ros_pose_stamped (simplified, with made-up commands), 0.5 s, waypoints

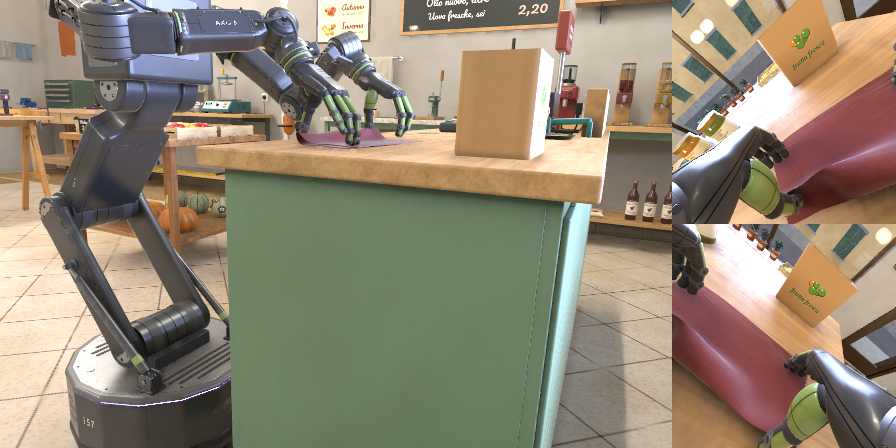R 593 -91 897, -1 2 -100, 100 1 -1, 96, tips 15 -11 123, 21 105 124, 4 105 125, -13 106 121, -28 102 103. L 623 128 903, 9 1 -100, -100 -1 -9, 52, tips 15 -9 125, 21 -76 126, 4 -76 126, -12 -73 121, -27 -76 109. Camera 1068 -929 948, -46 86 -23, 88 48 2
right_pose: {position: {x: 0.5926, y: -0.0913, z: 0.8966}, orientation: {x: -0.705, y: -0.709, z: -0.002, w: 0.009}}
right_gripper: {position: 0.0960}
right_thumb: {thumb_x: 0.0148, thumb_y: -0.0111, thumb_z: 0.1230}
right_index: {index_x: 0.0211, index_y: 0.1048, index_z: 0.1244}
right_middle: {middle_x: 0.0038, middle_y: 0.1052, middle_z: 0.1248}
right_ring: {ring_x: -0.0126, ring_y: 0.1059, ring_z: 0.1214}
right_little: {little_x: -0.0276, little_y: 0.1023, little_z: 0.1034}
left_pose: {position: {x: 0.6226, y: 0.1278, z: 0.9028}, orientation: {x: -0.709, y: 0.703, z: -0.029, w: 0.034}}
left_gripper: {position: 0.0520}
left_thumb: {thumb_x: 0.0154, thumb_y: -0.0093, thumb_z: 0.1247}
left_index: {index_x: 0.0207, index_y: -0.0763, index_z: 0.1256}
left_middle: {middle_x: 0.0043, middle_y: -0.0763, middle_z: 0.1255}
left_ring: {ring_x: -0.0121, ring_y: -0.0735, ring_z: 0.1214}
left_little: {little_x: -0.0274, little_y: -0.0764, little_z: 0.1090}

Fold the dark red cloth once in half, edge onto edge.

right_pose: {position: {x: 0.5918, y: -0.0918, z: 0.8930}, orientation: {x: -0.705, y: -0.709, z: 0.003, w: 0.014}}
right_thumb: {thumb_x: 0.0148, thumb_y: -0.0112, thumb_z: 0.1229}
right_index: {index_x: 0.0212, index_y: 0.1052, index_z: 0.1237}
right_middle: {middle_x: 0.0031, middle_y: 0.1031, middle_z: 0.1255}
right_little: {little_x: -0.0285, little_y: 0.1040, little_z: 0.1028}
left_pose: {position: {x: 0.6159, y: 0.1275, z: 0.9012}, orientation: {x: -0.710, y: 0.704, z: -0.008, w: 0.013}}
left_gripper: {position: 0.0327}
left_thumb: {thumb_x: 0.0154, thumb_y: -0.0195, thumb_z: 0.1247}
left_index: {index_x: 0.0207, index_y: -0.0652, index_z: 0.1256}
left_middle: {middle_x: 0.0043, middle_y: -0.0663, middle_z: 0.1255}
left_ring: {ring_x: -0.0121, ring_y: -0.0649, ring_z: 0.1214}
left_little: {little_x: -0.0275, little_y: -0.0665, little_z: 0.1090}
